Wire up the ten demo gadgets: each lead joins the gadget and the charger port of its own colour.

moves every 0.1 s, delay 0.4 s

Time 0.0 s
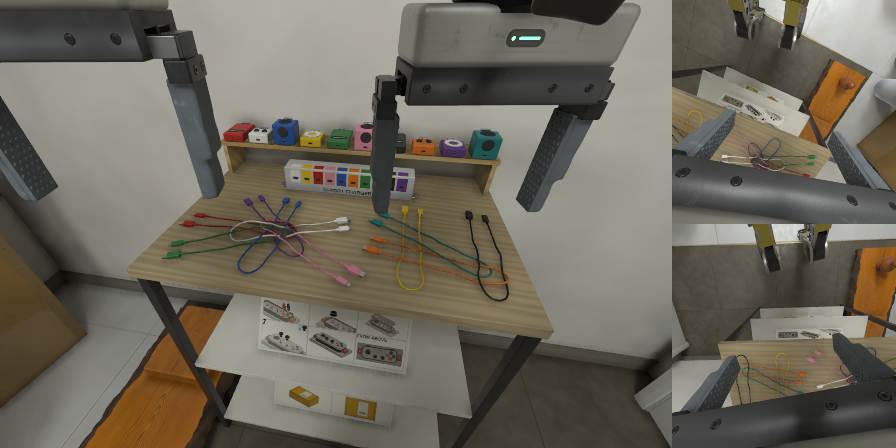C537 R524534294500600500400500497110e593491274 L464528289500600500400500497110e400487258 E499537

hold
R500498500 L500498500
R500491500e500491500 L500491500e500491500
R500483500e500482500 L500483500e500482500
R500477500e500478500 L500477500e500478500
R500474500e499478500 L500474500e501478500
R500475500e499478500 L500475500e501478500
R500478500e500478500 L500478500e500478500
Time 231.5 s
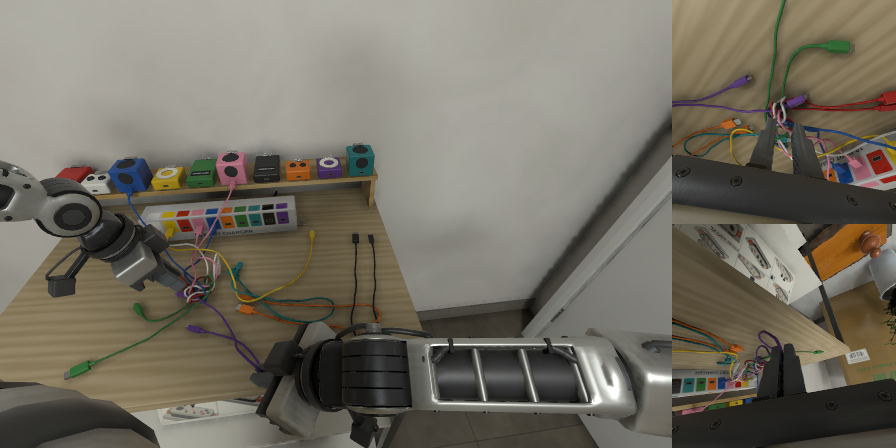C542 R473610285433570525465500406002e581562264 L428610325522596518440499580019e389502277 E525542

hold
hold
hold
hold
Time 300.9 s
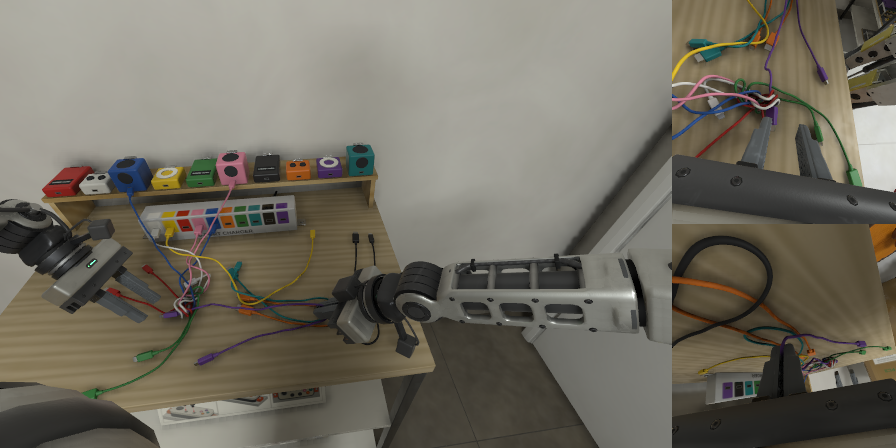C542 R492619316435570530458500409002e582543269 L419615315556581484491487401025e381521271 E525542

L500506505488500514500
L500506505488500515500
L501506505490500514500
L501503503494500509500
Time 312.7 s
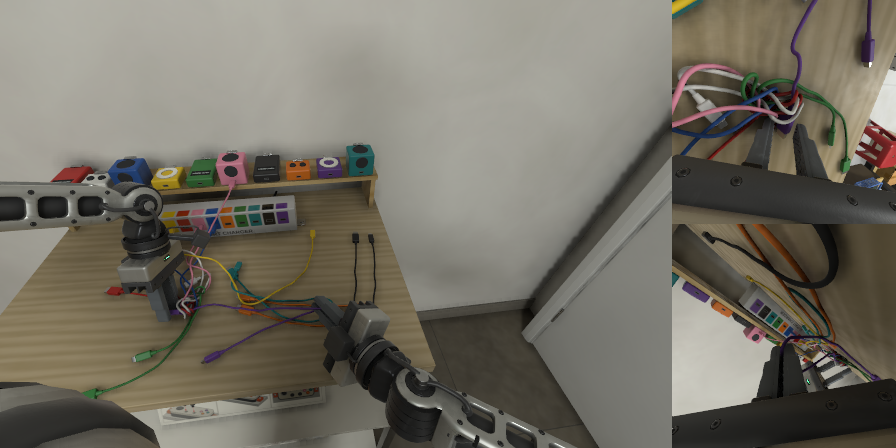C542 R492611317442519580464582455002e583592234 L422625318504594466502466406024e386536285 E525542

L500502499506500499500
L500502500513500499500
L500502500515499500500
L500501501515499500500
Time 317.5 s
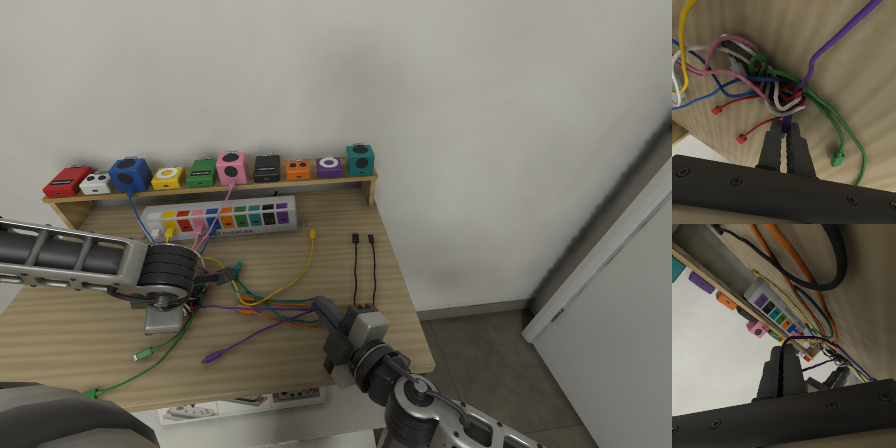C542 R492611316442517580465583457002e583592232 L421622318453585525518537409008e387540286 E525542

R503500500 L503501501
hold
hold
hold
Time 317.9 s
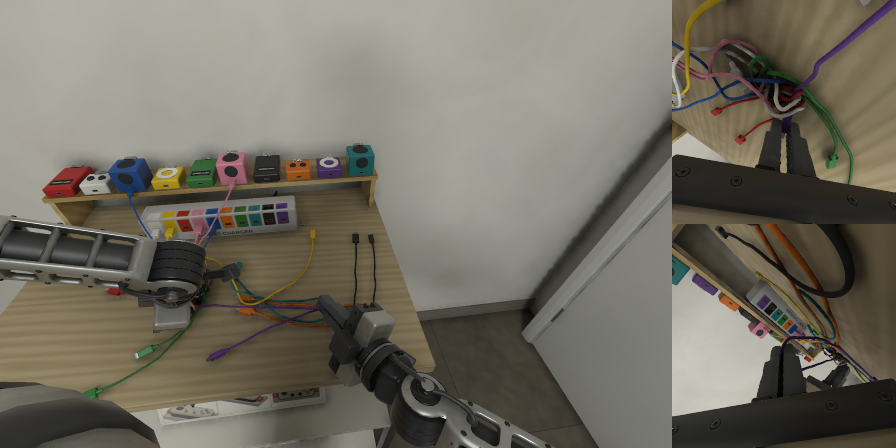C542 R494610317442517580465583457002e585592232 L423622319452584524520537409008e388542287 E525542

hold
L501501501
R501500500 B500500502
R502500500 L501501501 B500500504
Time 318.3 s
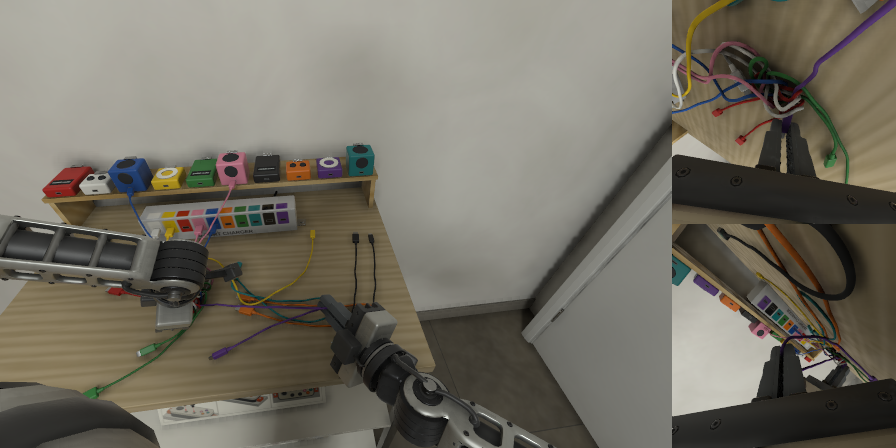C542 R495611317443517580465583457002e585592232 L423622319452584524520537409008e388542287 E525542

R502499500500501500500 L502501501 B500500506
R503499500 L503501502500501501500 B500500507
R504500500500501500500 L503502503 B500500509
R505501500500502500500 L504501504499502500500 B500500512
R506500500 L505501504499502500500 B500500514
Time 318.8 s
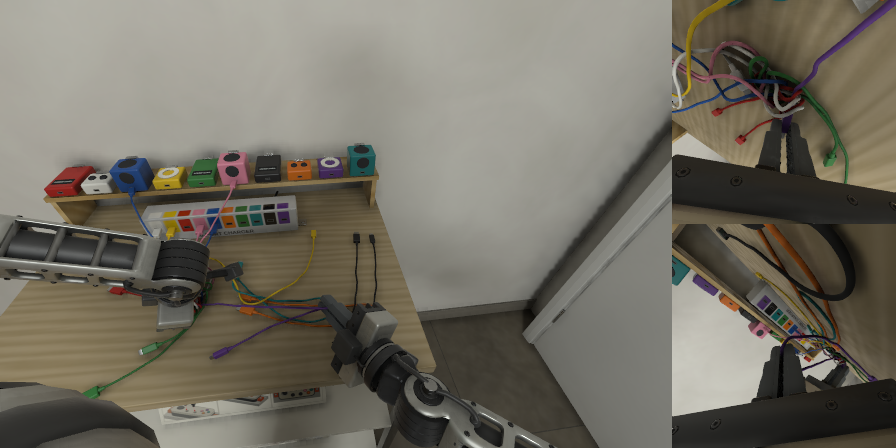C542 R495611317443517580465583457002e585592232 L424622319452585524520537409008e388542287 E525542

R508500500500502500500 L507501505500502500500 B500500515
R510500500500503500500 L509501506500502501500 B500500516
R511500499500503500500 L510500507500503501500 B500500517
R511500499500503500500 L511500508500503500500 B500500519
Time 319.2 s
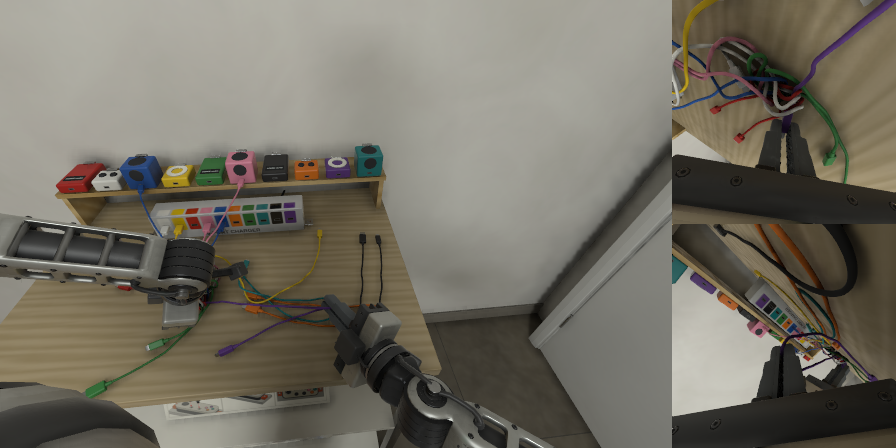C542 R497611317445517581464583458002e586592231 L426622321453585525517537409008e389544288 E525542

R512500499500503500500 L512501508500503500500 B500500520
R513500499500504500500 L514501508500504500500 B500500521
R514500499500504500500 L515501509500504501500 B500500522
R515500498500504500500 L516501509500504501500 B500500523
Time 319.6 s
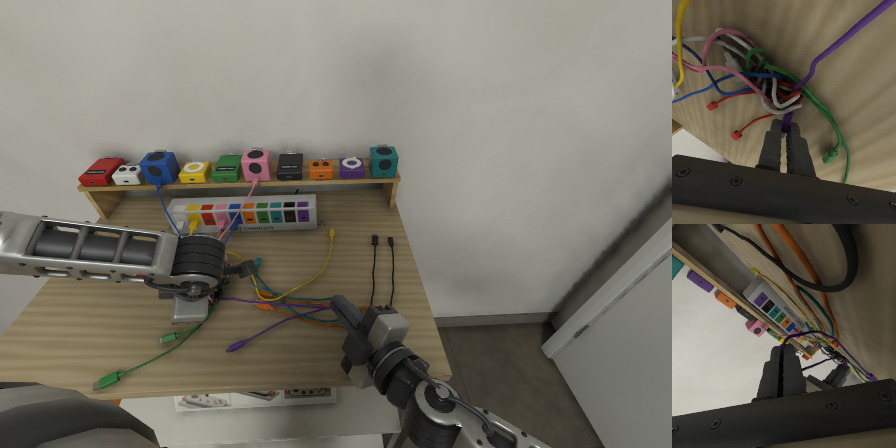C542 R501610316448517583462583459002e587592228 L430622324454584527514537408008e391547290 E525542

R516500498500504500500 L516500509500504500500e512506511 B500500523
R516500498501505500500 L517500509500504500500 B500500524
R516500498500505500500 L518501509500505500500 B500500524
R516500497500505500500e506498491 L519501508500505500500 B500500524
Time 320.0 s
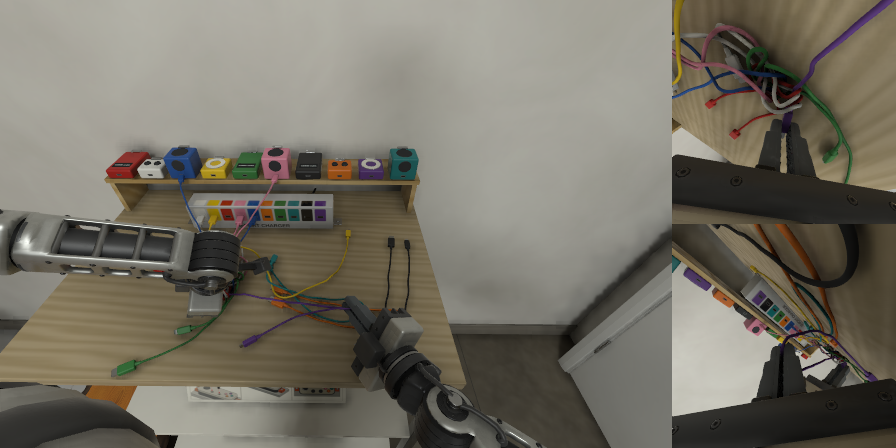C542 R507610316452517586460583461002e590592225 L436622327455584530509537407008e395551294 E525542

R517500497500505500500 L519500508500505501500 B500500524
R517500496500505501500 L519500508500505501500 B500500524
R516500496500505500500 L519501508500504500500 B500500524
R517500496500505500500 L519501508500504500500 B500500523
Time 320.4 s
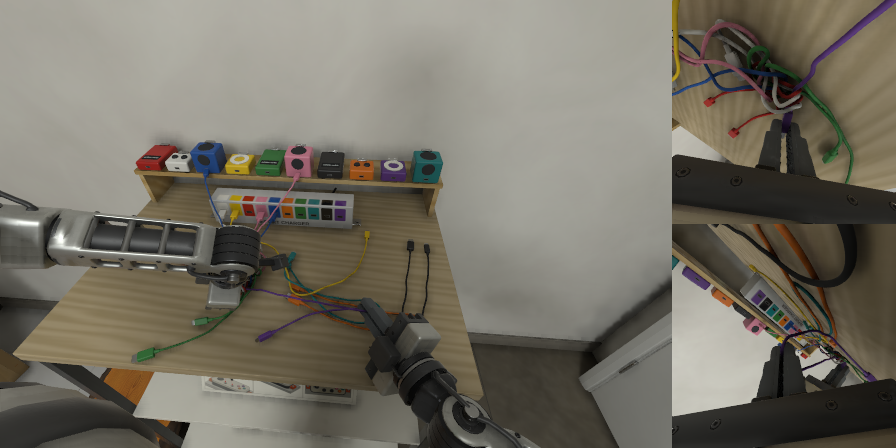C542 R514610315459517589457583464002e592592221 L444622331458585533502537407008e400554298 E525542

R517500496500504500500 L519500507500505500500 B500500522
R516500495500504500500 L519500506500505500500 B500500521
R515499496501505500500 L519501506500504500500 B500500521
R515500496500505500500 L518501506500504500500 B500500520
